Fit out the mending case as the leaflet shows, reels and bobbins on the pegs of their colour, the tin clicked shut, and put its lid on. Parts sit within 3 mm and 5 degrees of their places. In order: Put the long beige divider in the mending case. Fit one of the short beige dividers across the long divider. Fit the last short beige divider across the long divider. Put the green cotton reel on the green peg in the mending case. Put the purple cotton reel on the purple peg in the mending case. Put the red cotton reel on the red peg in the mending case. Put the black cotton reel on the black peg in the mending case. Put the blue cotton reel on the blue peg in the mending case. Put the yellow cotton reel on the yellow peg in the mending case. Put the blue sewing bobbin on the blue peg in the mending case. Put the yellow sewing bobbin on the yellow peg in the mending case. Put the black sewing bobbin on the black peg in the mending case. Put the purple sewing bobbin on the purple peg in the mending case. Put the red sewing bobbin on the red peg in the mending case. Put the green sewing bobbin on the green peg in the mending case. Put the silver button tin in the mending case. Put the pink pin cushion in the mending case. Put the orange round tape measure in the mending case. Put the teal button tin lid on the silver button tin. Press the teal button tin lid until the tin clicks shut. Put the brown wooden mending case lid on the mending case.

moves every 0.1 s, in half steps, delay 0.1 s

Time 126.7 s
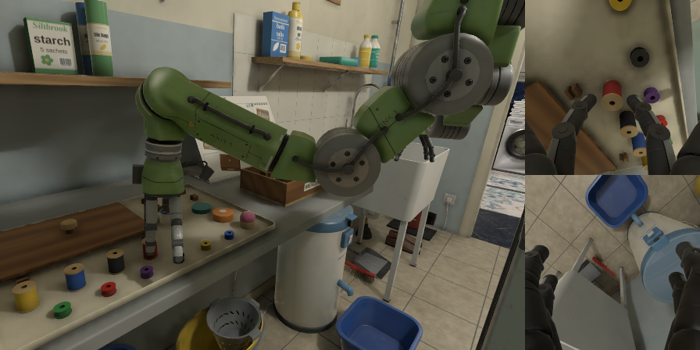C518 R654570539500600500400500492126t518426647i518574647m482574647r482426647e637525466 L456574372492600496539500408126t518604628i518395627m482474655r482525656e535531363

Lm500503500r500497500
Lm500503500r500497500
hold
Lm500503500r500497500
hold
Lm500503500r500497500
Lm500503500
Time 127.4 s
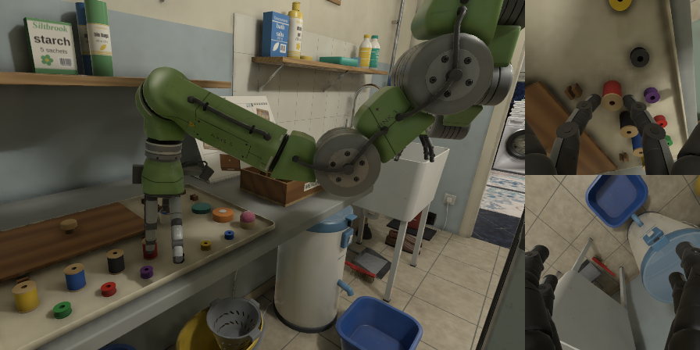C518 R654570539500600500400500492126t518426647i518574647m482574647r482426647e637525466 L456574372492600496539500408126t518604628i518395627m482479655r482520656e535531363

Lr500497500
Lm500503499
Lt500499501
hold
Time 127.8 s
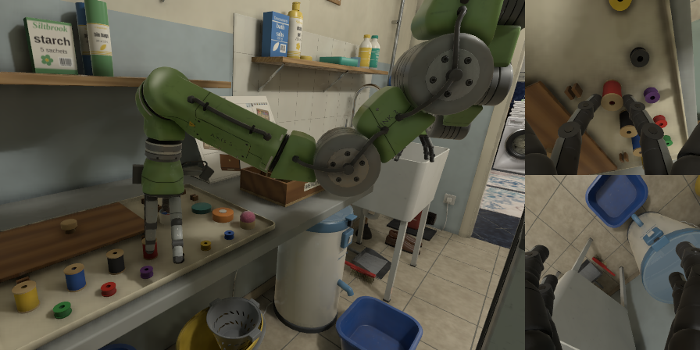C518 R654570539500600500400500492126t518426647i518574647m482574647r482426647e637525466 L456573372492600496539500408126t518604628i518395627m482481655r482519656e535531363

L501490498m500502500
L501472498
L502446501
L503420503r500498500
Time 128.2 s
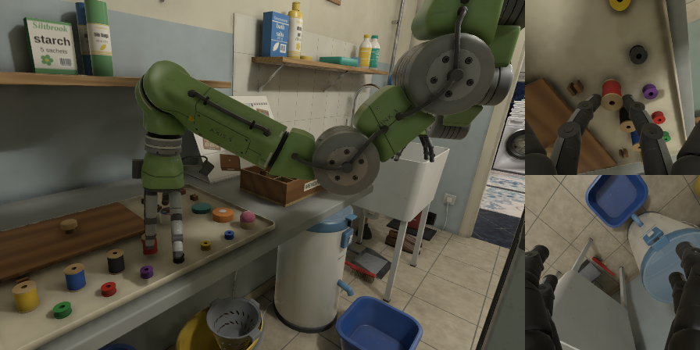C518 R654570539500600500400500492126t518426647i518574647m482574647r482426647e637525466 L456570372492600496539500408126t518603629i518395627m482480655r482519656e535531363

L512412520
L529426550
L543452577
L550478590
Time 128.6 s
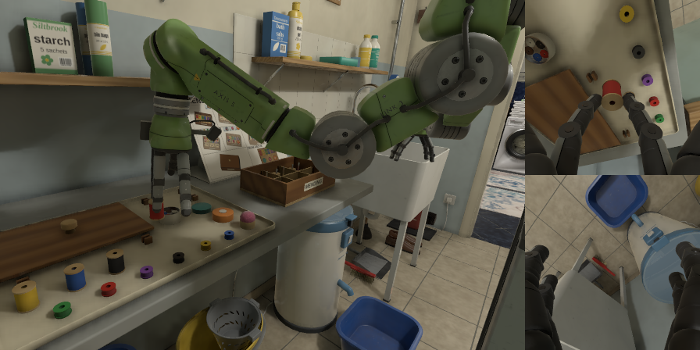C518 R654569539500600500400500492126t518426647i518574647m482574647r482426647e637525466 L460554379491600496539500408126t518603629i518395627m482481655r482520656e534525365

L553494596
L555500597
L553500596
L553500596
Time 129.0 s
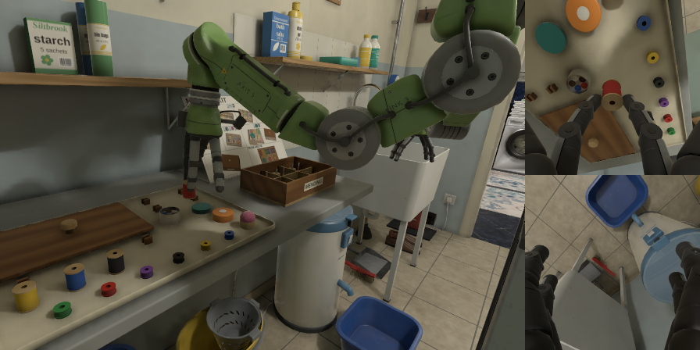C518 R654570539500600500400500492126t518426647i518574647m482574647r482426647e637525466 L471553399491600496539499408126t518603629i518395627m482481655r482520656e538523370

L553498596
L553498596
L553498596
L553500596
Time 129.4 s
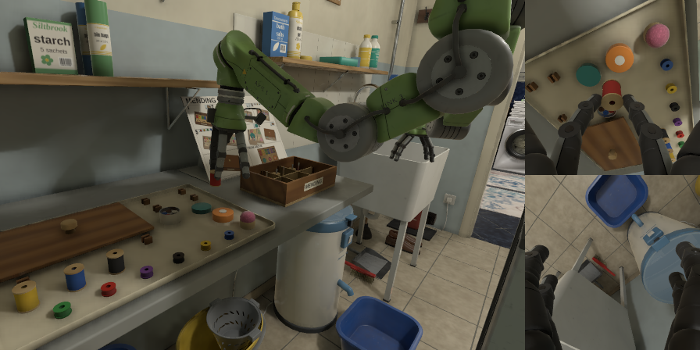C518 R654570539500600500400500492126t518426647i518574647m482574647r482426647e637525466 L481553419491600495539499408126t518603629i518395627m482481655r482520656e541521376

L553500596
L555500594
L555498594
L555498594
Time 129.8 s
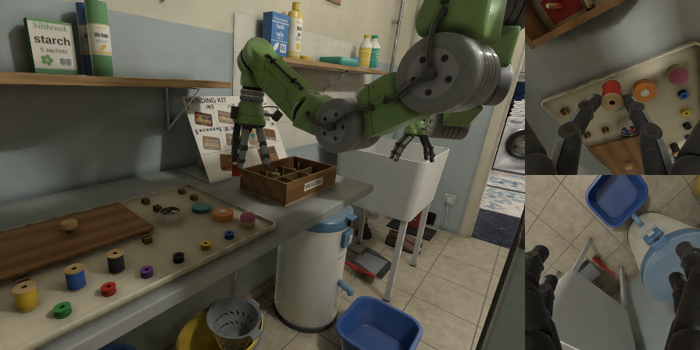C518 R654570539500600500400500492126t518426647i518574647m482574647r482426647e637525466 L493553440491600495539499408126t518603629i518395627m482481655r482520656e541520385

L553498593502500501500
L550498590
L540504574
L526516547
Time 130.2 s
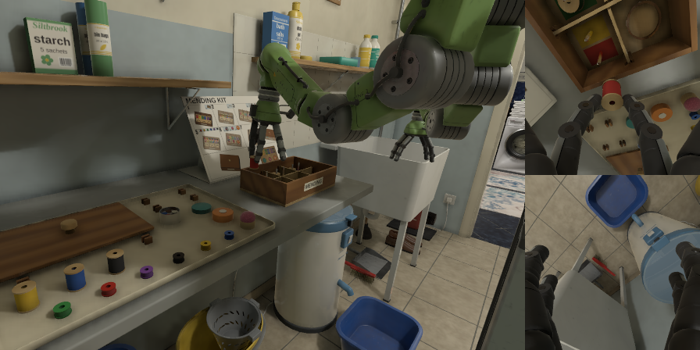C518 R654570539500600500400500492126t518426647i518574647m482574647r482426647e637525466 L503553459491599495539499408126t518603629i518395627m482481655r482520656e542519397

L513518521
L505510504
Le504466493
Le504464493
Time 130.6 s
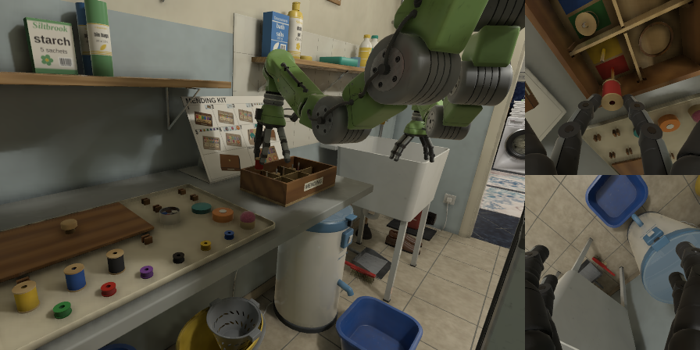C518 R654570539500600500400500492126t518426647i518574647m482574647r482426647e637525466 L506556464491599495539499408126t518603629i518395627m482481655r482520656e542520401

hold
hold
Le502462494
L498498496
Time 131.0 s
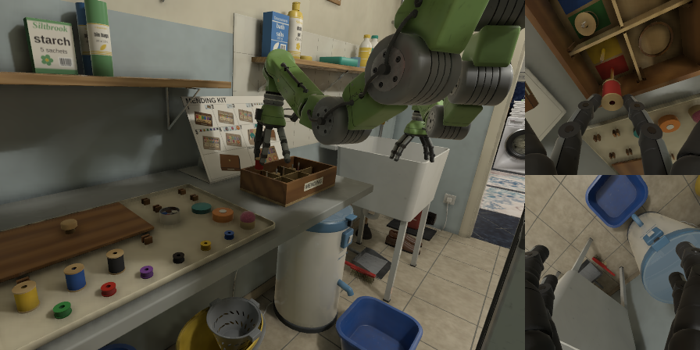C518 R654570539500600500400500492126t518426647i518574647m482574647r482426647e637525466 L506556464491599496539500408126t518603629i518395627m482481655r482520656e542520401

L498496496
hold
hold
hold
L500510497498500499500
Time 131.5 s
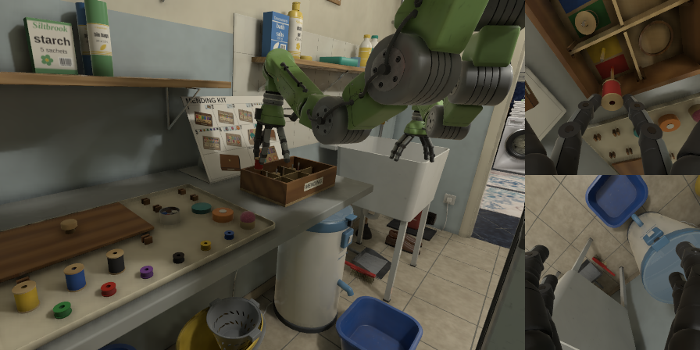C518 R654570539500600500400500492126t518426647i518574647m482574647r482426647e637525466 L505556464491599496539500408126t518603629i518395627m482481655r482520656e542520401

L498518496498500496500
L498514496498500496500
L500506497
L501504496
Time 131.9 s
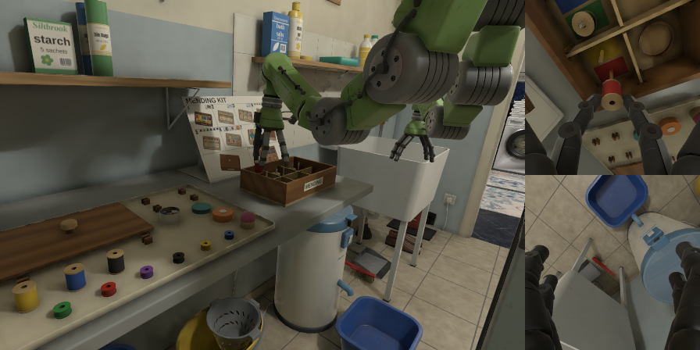C518 R654570539500600500400500492126t518426647i518574647m482574647r482426647e637525466 L505559464493600495539498408126t518603629i518395627m482481655r482520656e542521401

L501510496
L501518496
L501526498
L500538497
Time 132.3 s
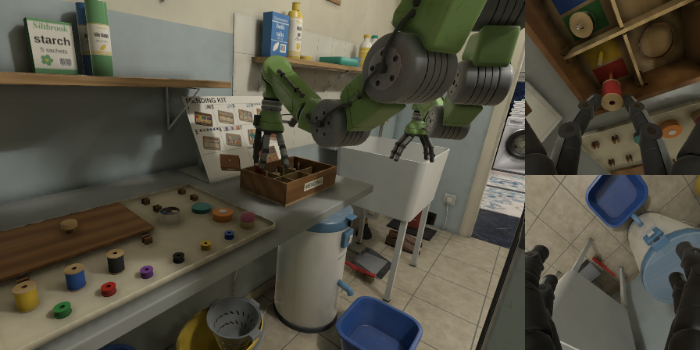C518 R654570539500600500400500492126t518426647i518574647m482574647r482426647e637525466 L505561464493600495539498408126t518603629i518395627m482481655r482520656e542522401

L500544497
L500542497
L500532497
L501518496
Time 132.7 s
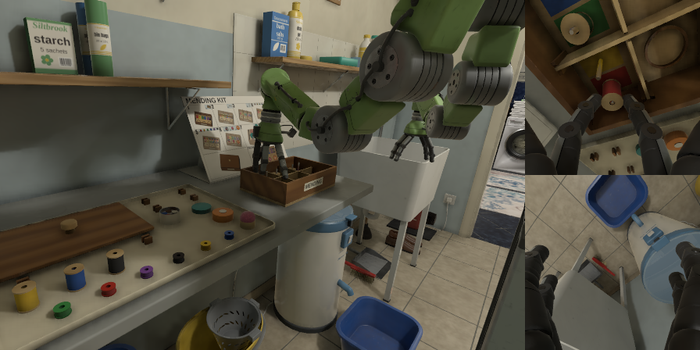C518 R654570539500600500400500492126t518426647i518574647m482574647r482426647e637525466 L505569464493600494539497408126t518603629i518395627m482481655r482520656e542525400

hold
hold
hold
Lm500498500r500502500
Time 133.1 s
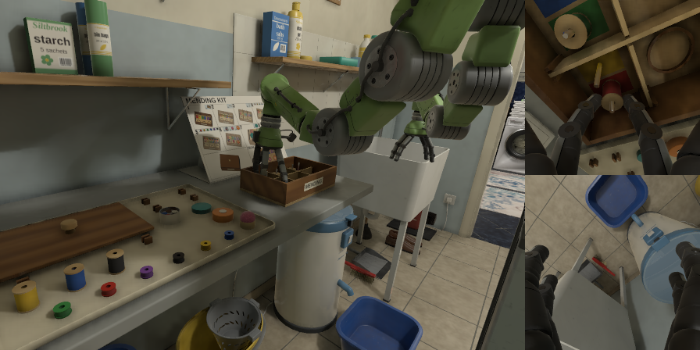C518 R654570539500600500400500492126t518426647i518574647m482574647r482426647e637525466 L505572464493600495539498408126t518603629i518395627m482480655r482520656e543526399

Lr500501500
Lm500499500
Lt500501499m500499500r500501500
Lm500499500
hold
Lm500499500r500501500
Lt500499501m500499500
Lr500501500
Lm500499500r500501500
Lt501500500
Lm500499500r500501500
L500496497t500501499
L500480497m500499500r500501500
L500460497
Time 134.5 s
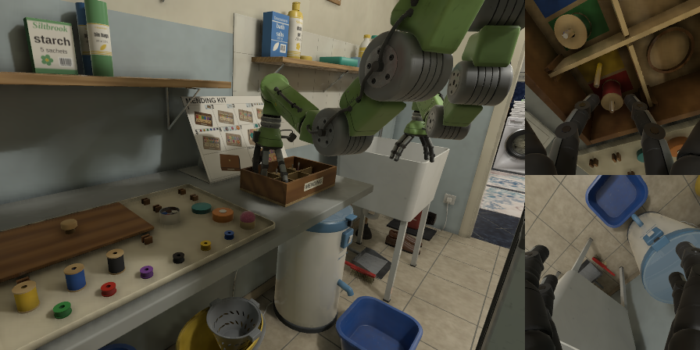C518 R654570539500600500400500492126t518426647i518574647m482574647r482426647e637525466 L505572464493600495539498408126t519603628i518395627m482477655r482523656e543526399

L500450497m500499500r500501500
L500454497
L501470498m500499500r500501500
hold
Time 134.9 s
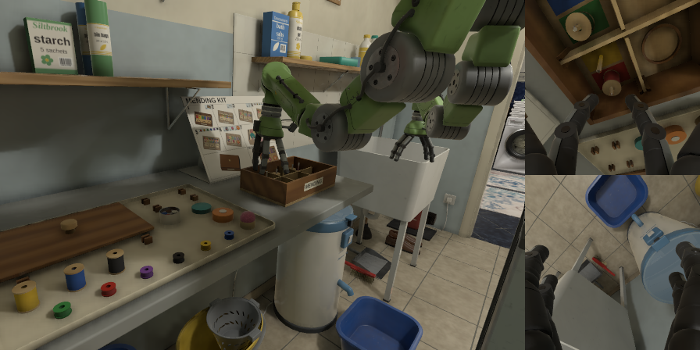C518 R654570539500600500400500492126t518426647i518574647m482574647r482426647e637525466 L505563464493600495539498408126t518604628i518395627m482476655r482524656e542523401

L500498497m500499500r500501500
hold
L500496497t500497502i500501501m500492499r500508499
L501488496
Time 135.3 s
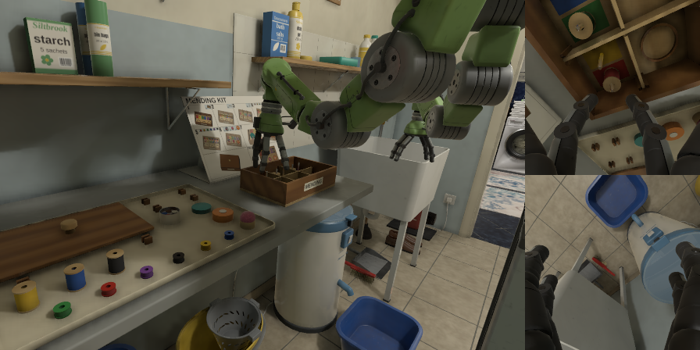C518 R654570539500600500400500492126t518426647i518574647m482574647r482426647e637525466 L505562464493600495539498408126t518604628i518395627m482475655r482525656e542522401

L501478496m500492498r500508499
Re500502503 L500474497t500498501m500492498r500508498e499478504
L500474497m500492498r500508498
L500482497m500492498r500508498
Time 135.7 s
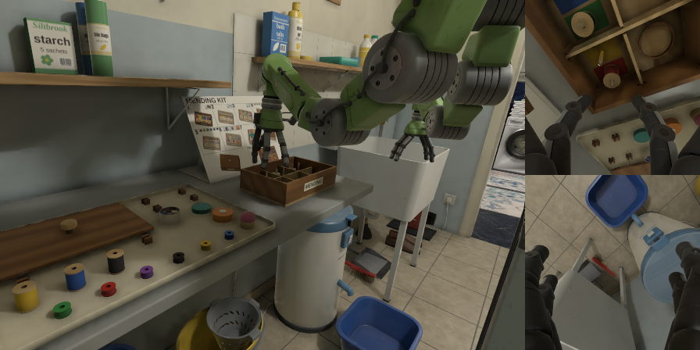C518 R654570539500600500400500492126t518426647i518574647m482574647r482426647e637526466 L505558464493600495539498408126t518601630i518396628m482467654r482533655e542520401

Lm500493497r500508497
Lm500493497r500507497
Lm500493497r500507497
Lt500499501i500502502m500496497r500504498
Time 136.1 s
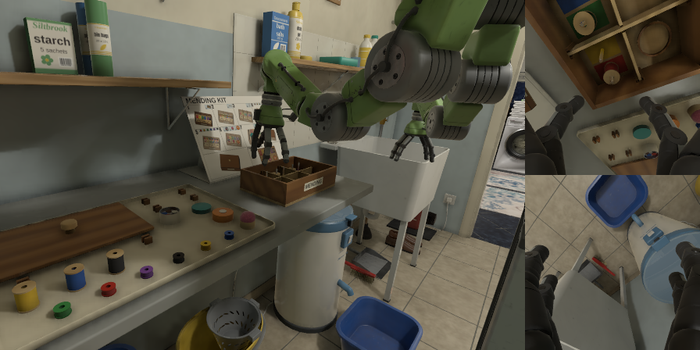C518 R654570539500600500400500492126t518426647i518574647m482574647r482426647e637526466 L505556464493600495539498408126t518599631i518396628m482458650r482542652e542519402

Lt500488509i500543523m500529494r500470494
Lt500452520i500604515m500571465r500427463
Lt500417514i500634466m500579423r500420420
Lt500413497i500601402m500541393r500461390
